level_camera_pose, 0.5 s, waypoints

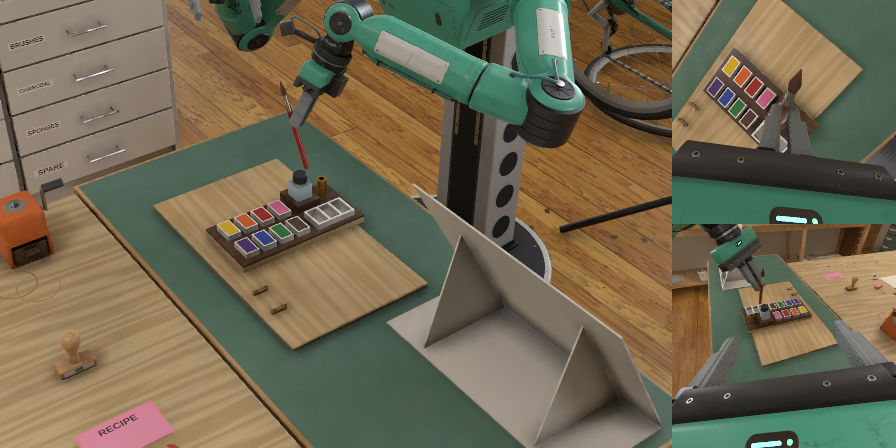R -208 900 1881, 24 31 -92, -93 -19 -31, 110. L -66 984 1626, -43 90 -9, 37 26 89, 8. Camera 1975, 0 60 80, 100 0 0
R448725720524531408407481469110 L484746656457590491537526589008

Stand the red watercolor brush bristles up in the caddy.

L493751655451587500499500600000
